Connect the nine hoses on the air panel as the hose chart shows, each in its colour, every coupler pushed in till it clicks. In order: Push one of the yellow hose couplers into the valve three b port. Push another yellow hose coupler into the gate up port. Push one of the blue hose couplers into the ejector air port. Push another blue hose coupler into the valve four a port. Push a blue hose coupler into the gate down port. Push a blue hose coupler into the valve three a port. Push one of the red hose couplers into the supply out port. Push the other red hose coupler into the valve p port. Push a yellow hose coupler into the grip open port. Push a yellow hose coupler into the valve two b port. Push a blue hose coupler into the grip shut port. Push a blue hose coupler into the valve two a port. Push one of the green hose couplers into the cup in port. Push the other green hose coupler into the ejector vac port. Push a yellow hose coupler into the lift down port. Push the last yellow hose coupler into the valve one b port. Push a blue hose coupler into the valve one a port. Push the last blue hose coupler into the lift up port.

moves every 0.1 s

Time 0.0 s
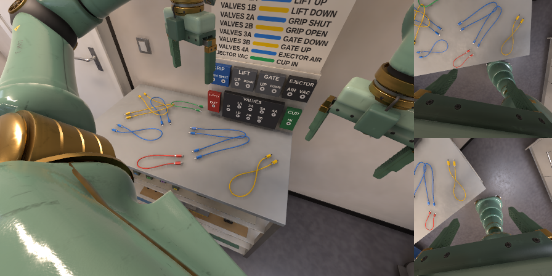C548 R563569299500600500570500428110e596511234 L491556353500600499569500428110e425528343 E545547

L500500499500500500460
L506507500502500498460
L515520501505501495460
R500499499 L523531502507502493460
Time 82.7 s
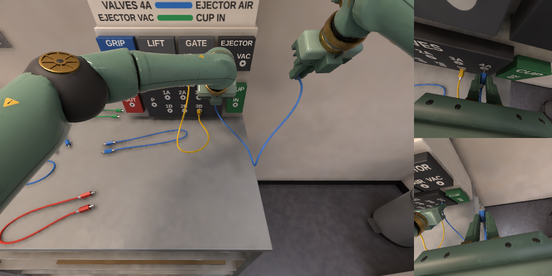C546 R558556357496582557600500507014e612543285 L509593381501581558600500498013e452534304 E500546

L500500505
L500499506
L500499506
L501499507
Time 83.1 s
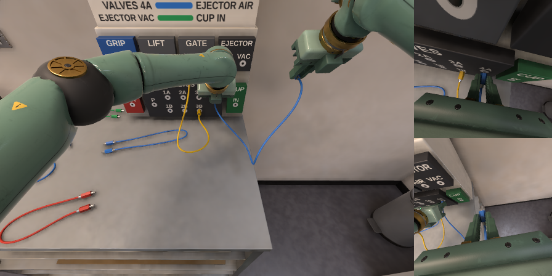C546 R558555358496582558600500507014e612543285 L509593383501581558600500498013e454536304 E500546

L501499508
L500499508
hold
L500499504
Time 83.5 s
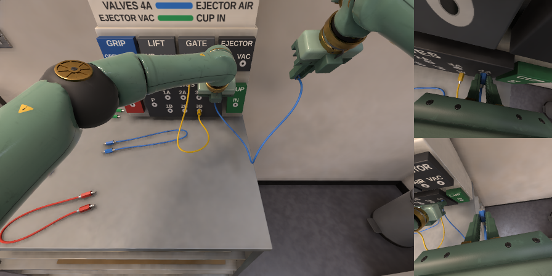C546 R558555358496582558600500507014e612543285 L509593384501582558600500498013e456537304 E500546

L500499502
L500499500
hold
hold
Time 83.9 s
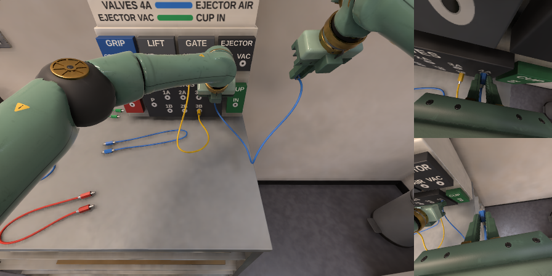C546 R558556357496582557600500507014e612543285 L508593384501581558600500498013e454536304 E500546

L501499500500500500515
hold
hold
hold
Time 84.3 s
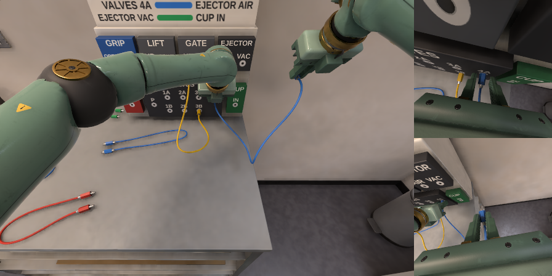C546 R558556357496582557600500507014e612543284 L509593384501581558600500498028e455536304 E500546

R499499499 L499498499
R492499501 L500486492e493484499
R485499503500501500500 L500472482
R480498503 L499461475
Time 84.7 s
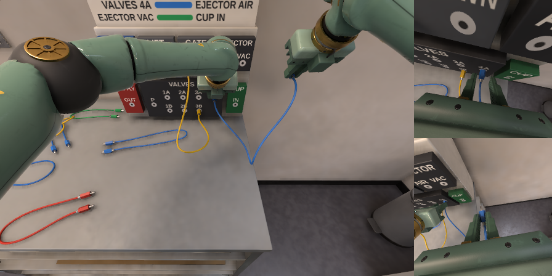C546 R554555358496582557600500506014e609542286 L509585379501581559600500498028e452530303 E500546

R477498503500501500500 L499455472
R475499504500502500500e480499514 L498453471500500500500
R473499505 L495453471
R472498505500501500500 L483458473499501500500
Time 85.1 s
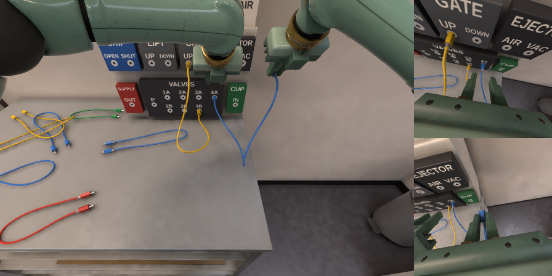C546 R543555361498582557600500504014e601541292 L507565367502580559600500497028e443515300 E500546

R471498505501502500500 L471465476
R470499506 L460479477499501500500e457477486
R471499506500501500500 L453494476499501500500e449486485
R471498505500501500500 L449502475499501500500
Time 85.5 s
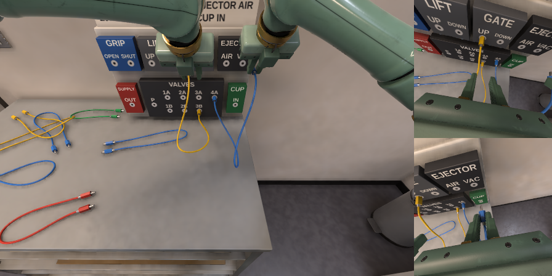C546 R530555364499582557600500502014e590538298 L488558357503581559600500495028e424505295 E500546

R472499505501502500500 L449505476499501501500
R473500505 L449506476499502501500
R475500504500501500500 L450506475
R480503506500501500500 L450507475498501500500
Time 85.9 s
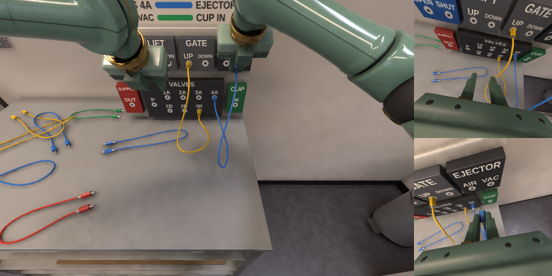C546 R520555366501582557600500500014e579536302 L469560348504581559600500493028e401507286 E500546

R486506510 L450506476498501500500
R493507513 L451506477499502501500
R497505515 L454506478
R499504515 L459505480499501500500
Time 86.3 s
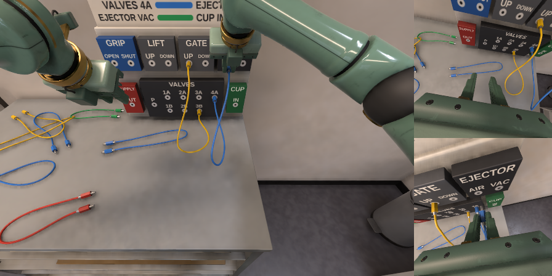C546 R516558373501582557600500499014e573538303 L446562337506581558599500490028e381515272 E500546

R500504514 L464505482
R501503512 L470504485499500501500
R500502510 L477503489499501501500
R501501506 L487502493
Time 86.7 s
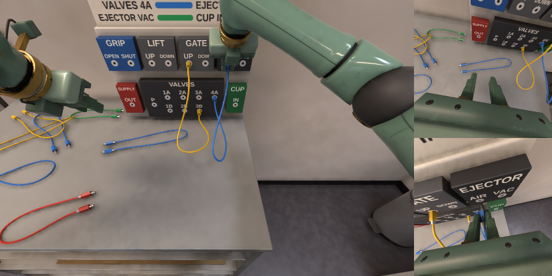C546 R516560378501582557600500499014e569539304 L434564332507582557599500488028e371522260 E500546

hold
hold
hold
hold
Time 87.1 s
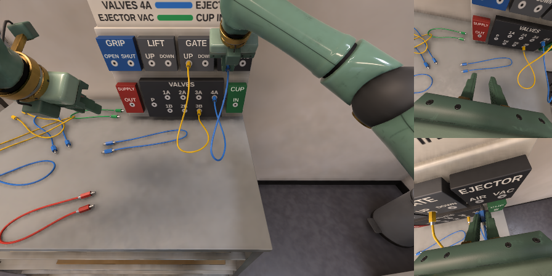C546 R516560378501582557600500499014e569539304 L433564332507582557599500488028e370523259 E500546

R500499499500501500500
hold
hold
hold
R499499502499499500500
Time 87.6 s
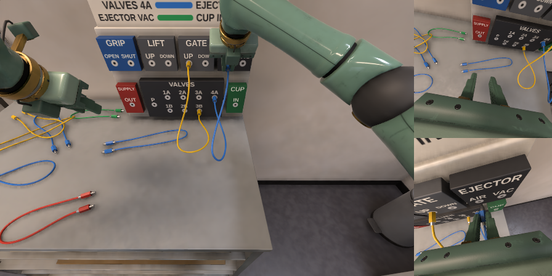C546 R516560378501582557600500498014e569539304 L433564332507582557599500489028e370523259 E500546

R499499504
R500499504499500500500
R500499504499500500500
R500499505
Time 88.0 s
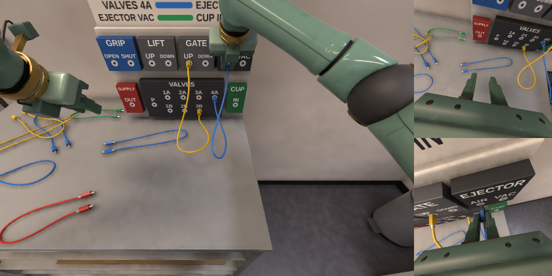C546 R515560380501583556600500499014e567538304 L433564332507582557599500489028e370523259 E500546

R500499505
R500499505
R500499505
R500499506
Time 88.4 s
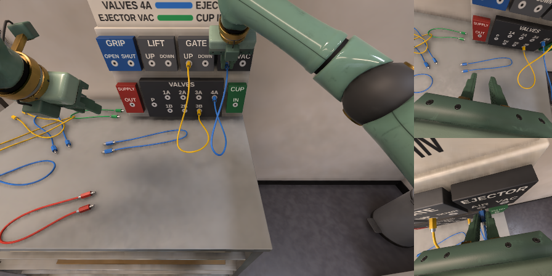C546 R515560382501583555600500499014e564538304 L433564332507582557599500489028e370523260 E500546

R500499507
R500499508
R500499508
hold
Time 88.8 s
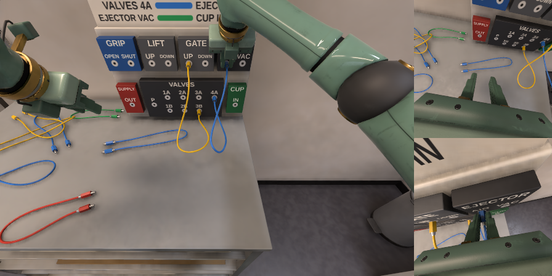C546 R515560384501584554600500499014e562537304 L433564332507582557599500489028e370523260 E500546

hold
R500499502
R500499500
hold
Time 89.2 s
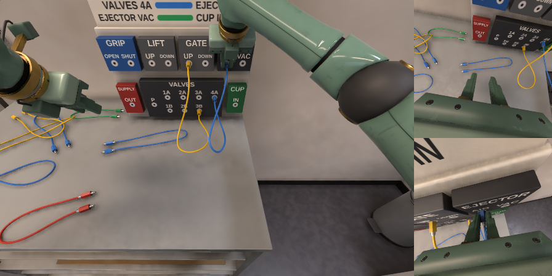C546 R516560384501584555600500499014e563537304 L433564332507582557599500489028e370523259 E500546

hold
R500499499500500500500
hold
hold
L500499499
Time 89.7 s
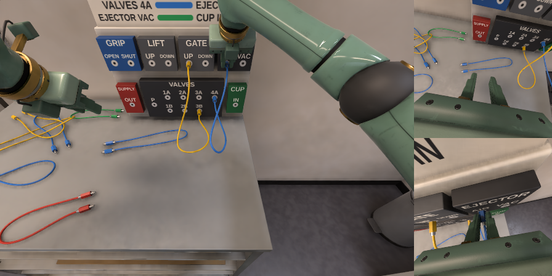C546 R516560384501584555600500499014e563538304 L433564332507582557599500489028e370523259 E500546

R500499499500500500515
hold
hold
hold
hold
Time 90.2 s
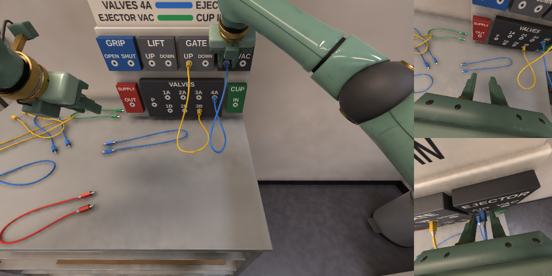C546 R516560384501584555600500499029e563537304 L433564332507582557599500489028e370523259 E500546

R502491493501500500500
R504479483
R512475471501499500500
R521479461500498501500
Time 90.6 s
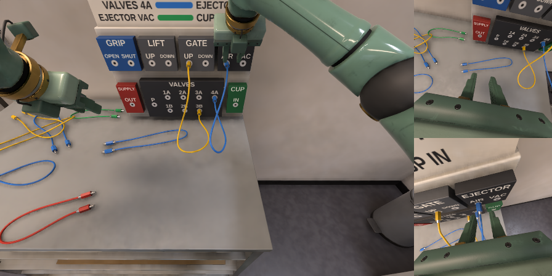C546 R519552375500582557600500500029e570536303 L433564332507582557599500489028e370523259 E500546

R530491458500498500500
R536504458499498500500
R538512459499498500500
R539515460499497499500
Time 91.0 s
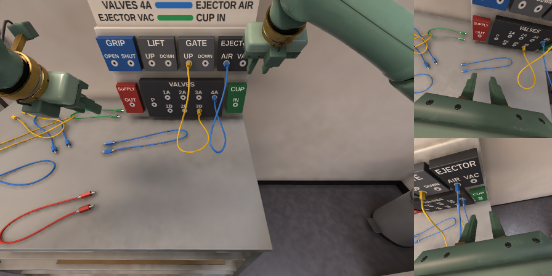C546 R534554356498582558600500504029e593537297 L433564332507582557599500488028e370523259 E500546

R539516461499497499500
R539516461499498500500
R537515462499498500500
R533514466499498500500
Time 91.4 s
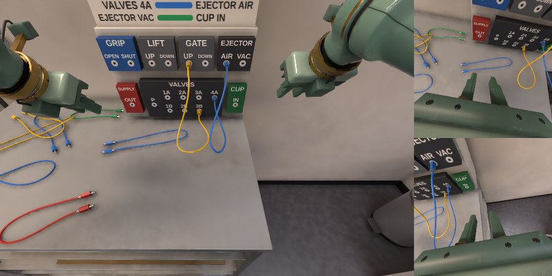C546 R550560340495581558600500508029e613542283 L433564332507582557599500488028e370523259 E500546

R529512471499498499500
R525510474499498499500
R517507482
R508503492
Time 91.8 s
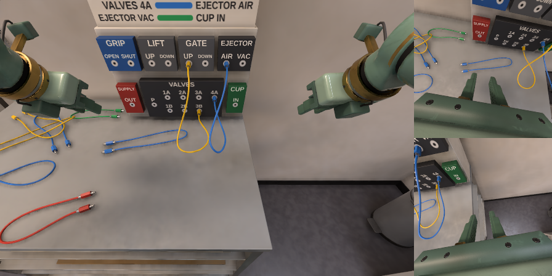C546 R559564331495582558600500510029e624544271 L433564332507582557599500489028e370523260 E500546

hold
hold
hold
hold
R500500500
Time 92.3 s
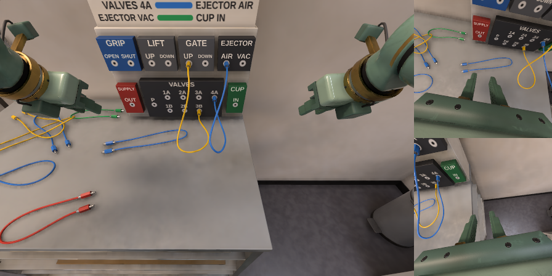C546 R559564331495582557600500510029e624544270 L433564332507582557599500489028e370523259 E500546

hold
R500500500
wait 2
B500501502
B500506511
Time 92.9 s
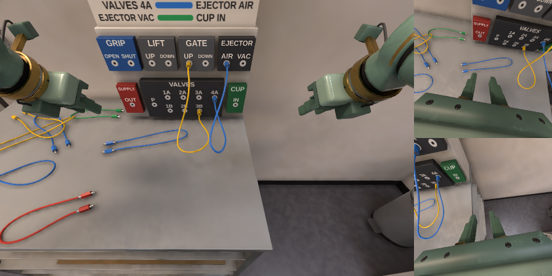C546 R559564331495582557600500510029e624544270 L433564332506582557599500489028e370523259 E500546

B501515526
R497499499500500500500 B501524542
B500531554
B500535562
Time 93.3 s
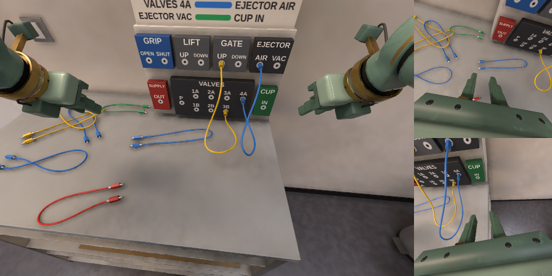C546 R559565331494582557600500510029e624544270 L433564332506582557599500489028e370523259 E500546

B500535564
B500534560
B501529551
B501522539
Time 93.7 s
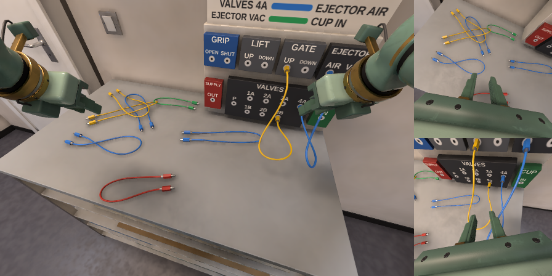C546 R560564331495582557600500510029e622544272 L433564332507582557599500489028e368523257 E500546

B500512521
hold
hold
hold
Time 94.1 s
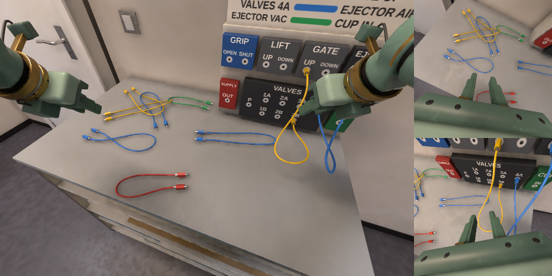C546 R560564331495582557600500510029e624544270 L433564332507582557599500488028e370523260 E500546

hold
hold
hold
hold
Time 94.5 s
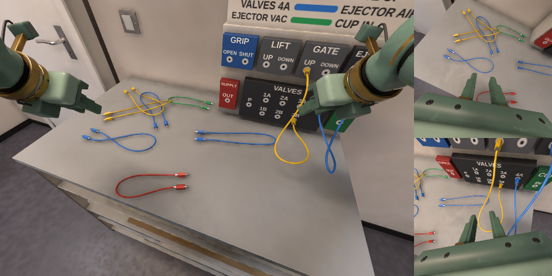C546 R559564331494582557600500510029e624544270 L433564332507582557599500489028e370523259 E500546

R500499500
hold
hold
R484499509500490500500
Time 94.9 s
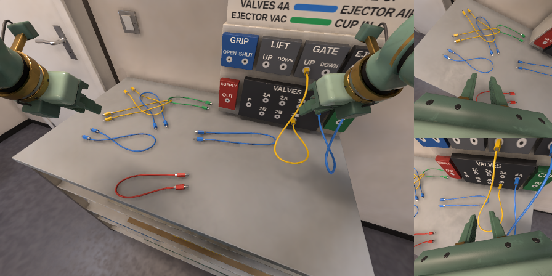C546 R559564332493582557599500512029e624544270 L433564332507582557599500489028e370523259 E500546

R467498519500480500500
R457498526500474500500
R452498529500470500500
R450502529501468500500
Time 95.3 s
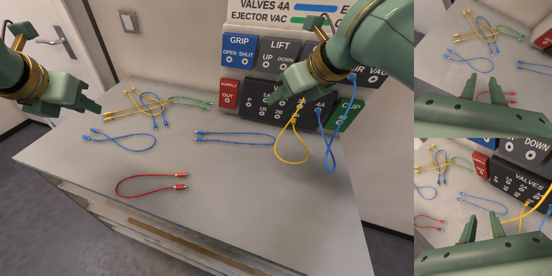C546 R540564343472583549586500551029e614549282 L433564332506582557599500489028e370523259 E500546

R450507528501468501500
R450511528501468501500
R450514528501469501500
R451515528501469501500e446514524
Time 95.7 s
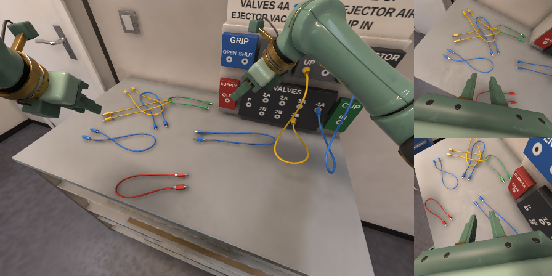C546 R518569356451582529553501585029e595556294 L433564332506582557599500489028e370523259 E500546

R453519527501470500500
R458528524501473500500
R464536520501476501500
R473544515501482501500
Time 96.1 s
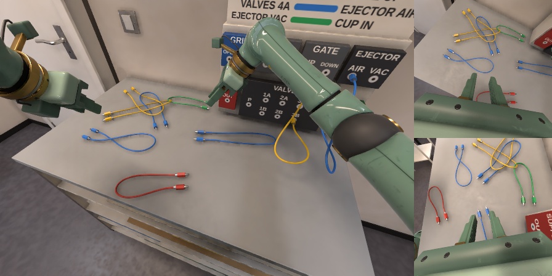C546 R500583366443582508515501599029e570559302 L433564332506582557599500489028e370523259 E500546

R481547511501488500500
R489544507501493500500
R494541503501496500500
R498534502
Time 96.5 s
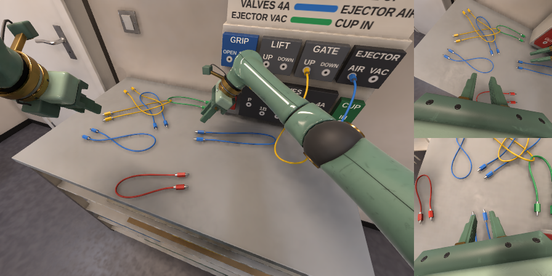C546 R496602369443582502505501600029e558562302 L433564332506582557599500489028e370523259 E500546

R500526501
R500514500501500500500
hold
hold
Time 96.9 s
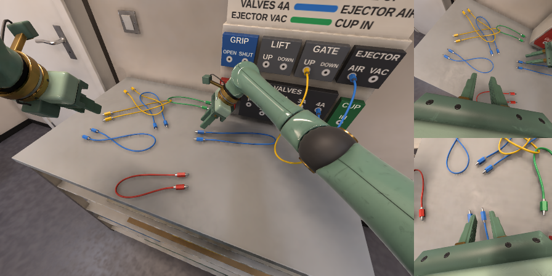C546 R496608369443582502504500600029e556565301 L433564332507582557599500489028e370523259 E500546

hold
hold
R498508499500501500500
R495515498500502500500
R495517498
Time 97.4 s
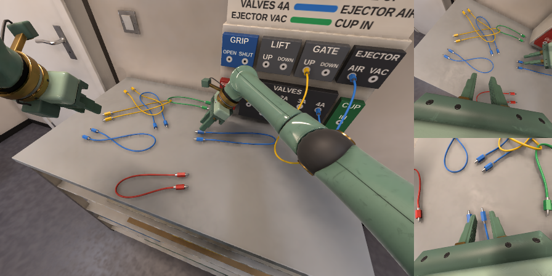C546 R495611369443582503506500600029e555567300 L433564332507582557599500489028e370523259 E500546

R497516499500501500500
R499513499
R500509499
R500505500
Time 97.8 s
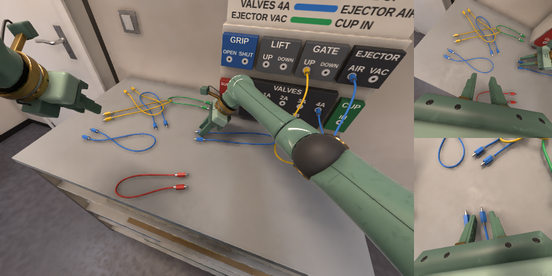C546 R494617368443582504507500600029e554569299 L433564332507582557599500489028e370523259 E500546

hold
hold
R500499499
hold
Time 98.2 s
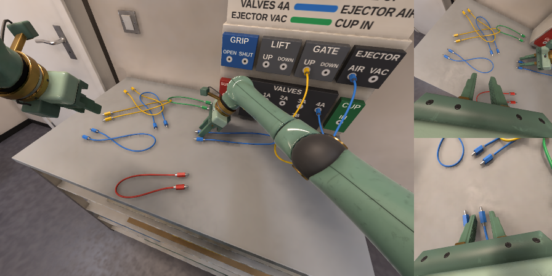C546 R494618368443582504507500600029e553569299 L433564332507582557599500489028e370523259 E500546

hold
R500500500500500500472
hold
R500499499
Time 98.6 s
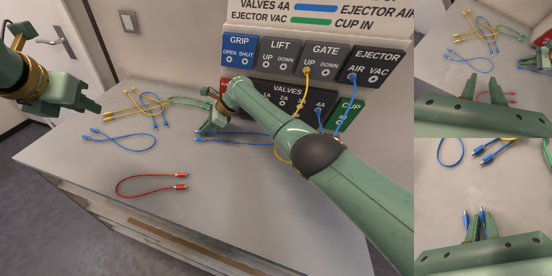C546 R494618368443582504507500600012e553569299 L433564332507582557599500489028e370523259 E500546

hold
R501496500
R501481500500501500500
R500463499501502501500
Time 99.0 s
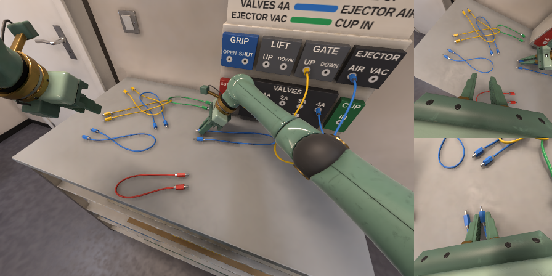C546 R494614368443582504508500600012e555568299 L433564332507582557599500489028e370523259 E500546

R501451497501504502500
R502444497500507503500
R502441496500510505500e524485504
R503440495500513506500
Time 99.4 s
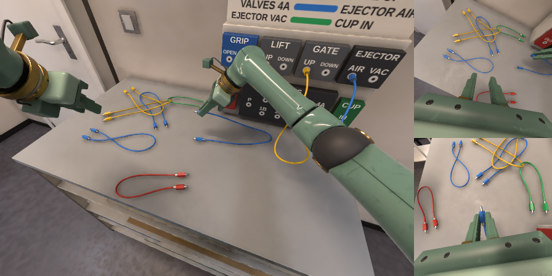C546 R494594368441580510516499599012e565564301 L433564332507582557599500489028e370523259 E500546

R504440494501517507500
R505439494503520509500
R506440494504521510500
R507440494504523510500
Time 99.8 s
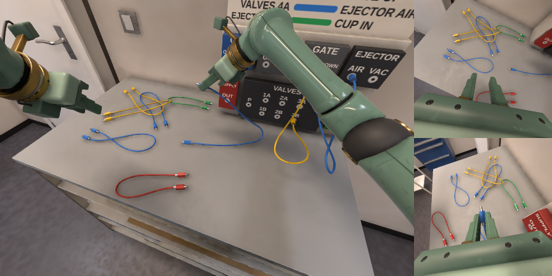C546 R497565365438571533546499589012e577559300 L433564332507582557599500488028e370523259 E500546

R507441494505523509500
R507440493506523508500
R508440493507523507500
R509440493508523507500e501469502
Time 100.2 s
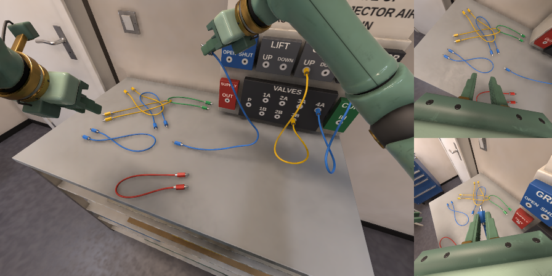C546 R500538363446559560575500567012e582548301 L433564332507582557599500489028e370523259 E500546

R510440494508524506500e495466502
R511440494508524505500
R511440493509524504500
R511440492510524504500
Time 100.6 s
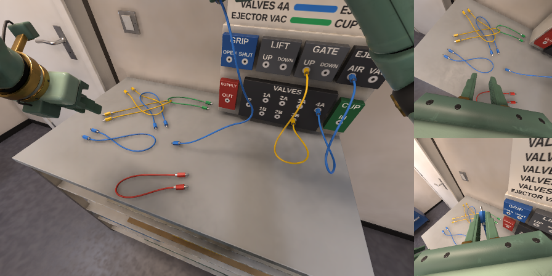C546 R505512360469546583593500535012e579531301 L433564332507582557599500489028e370523259 E500546

R510444492509522503500
R510449492508520502500
R509457493508517501500
R507465494507514500500
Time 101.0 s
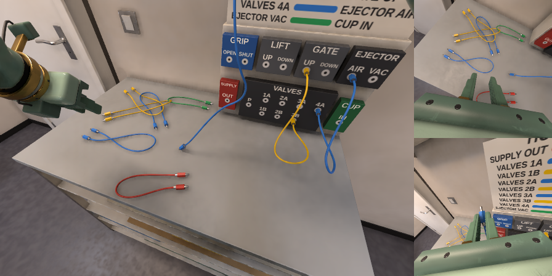C546 R510490357495534594600500506012e572513298 L433564332507582557599500489028e370523260 E500546

R504480496504508500500
hold
hold
R501500500
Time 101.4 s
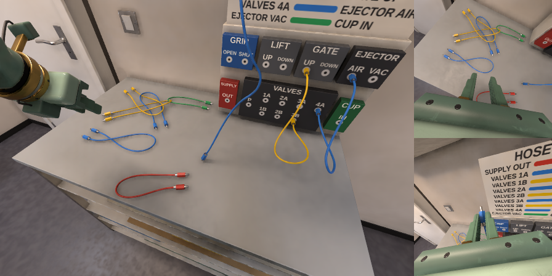C546 R510485356502530595600500498012e569510297 L433564332507582557599500489028e370523259 E500546

hold
hold
hold
hold
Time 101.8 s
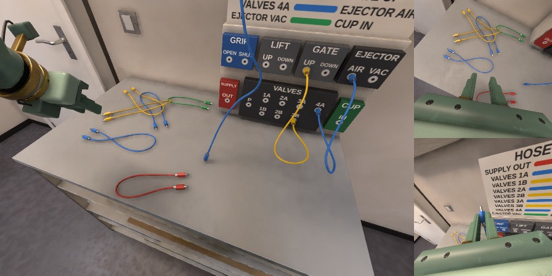C546 R511485356501531595600500499012e569510297 L433564332507582557599500489028e370523259 E500546

hold
hold
R500499499
hold
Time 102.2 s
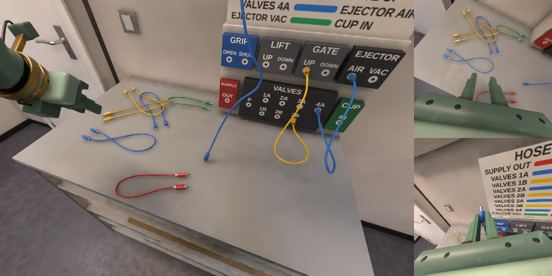C546 R511485356501531595600500499012e569510297 L433564332507582557599500489028e370523259 E500546

hold
hold
hold
hold
